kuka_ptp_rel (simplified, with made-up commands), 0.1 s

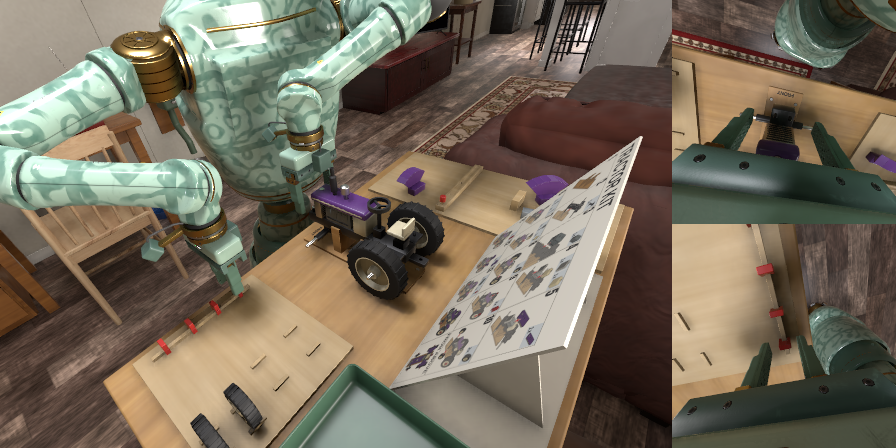R joints 78 73 -92 130 -136 93 111, 352 -307 52, -1 0 -100, -99 -17 1, 36. L joints 114 -6 -112 109 118 -75 141, 316 -72 108, 0 0 -100, -18 98 0, 81. Torso joints 296. Base. Camera 829 -388 498, -65 45 -61, 63 77 -9

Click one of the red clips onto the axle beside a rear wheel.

R: PTP_REL {A1 -0.80, A2 -0.32, A3 -0.25, A4 -0.58, A5 -0.41, A6 -0.86, A7 0.34}
R: GRIP(25.7)
L: PTP_REL {A1 -1.09, A2 -0.30, A3 -0.91, A4 -0.43, A5 -1.43, A6 0.72, A7 -0.05}
L: GRIP(58.0)
